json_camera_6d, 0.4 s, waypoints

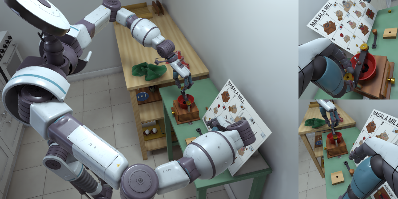R 276 166 1206, -44 55 71, 36 -62 70, 119, tips 21 -14 152, 30 130 154, 6 130 154. L 200 -77 1550, 11 77 63, -80 -31 51, 17, tips 21 -40 153, 34 -77 154, 8 -78 154. Base. Camera 1111, -11 -77 -63
{"right": {"position": [0.276, 0.166, 1.206], "rotation": [-0.824, -0.560, -0.080, 0.355, -0.622, 0.698], "gripper": 0.119, "thumb": [0.021, -0.014, 0.152], "index": [0.030, 0.130, 0.154], "middle": [0.006, 0.130, 0.154]}, "left": {"position": [0.200, -0.077, 1.550], "rotation": [-0.587, 0.559, -0.586, -0.803, -0.307, 0.511], "gripper": 0.017, "thumb": [0.021, -0.040, 0.153], "index": [0.034, -0.077, 0.154], "middle": [0.008, -0.078, 0.154]}, "base": [0.000, 0.000, 0.000]}

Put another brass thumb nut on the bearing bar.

{"right": {"position": [0.276, 0.167, 1.206], "rotation": [-0.823, -0.562, -0.081, 0.355, -0.621, 0.699], "gripper": 0.119, "thumb": [0.021, -0.014, 0.152], "index": [0.030, 0.130, 0.154], "middle": [0.006, 0.130, 0.155]}, "left": {"position": [0.197, -0.076, 1.553], "rotation": [-0.589, 0.544, -0.597, -0.798, -0.275, 0.536], "gripper": 0.002, "thumb": [0.022, -0.055, 0.149], "index": [0.033, -0.069, 0.152], "middle": [0.008, -0.069, 0.151]}, "base": [0.000, 0.000, 0.000]}
